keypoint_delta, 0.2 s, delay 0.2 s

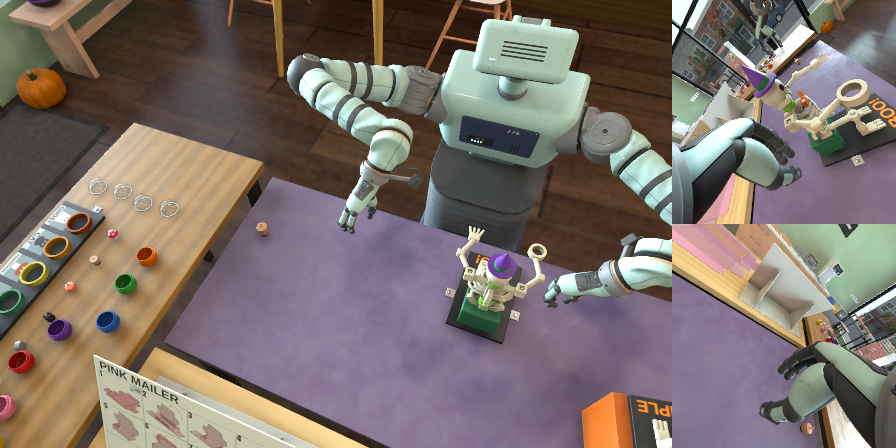R -3 855 589, -1 100 0, -77 -1 -63, 43, tips 13 12 105, 18 67 106, 4 67 106. L 390 876 397, -1 100 0, 100 1 -6, 12, tips 13 -27 104, 18 -51 105, 3 -52 106. Base. Camera 1098, -6 82 56, 100 7 0

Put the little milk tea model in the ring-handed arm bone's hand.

R420539538507500484497501518t500500500i500500500m500500500 L500500500504500500495500500t500500500i500500500m500500499 B500500500
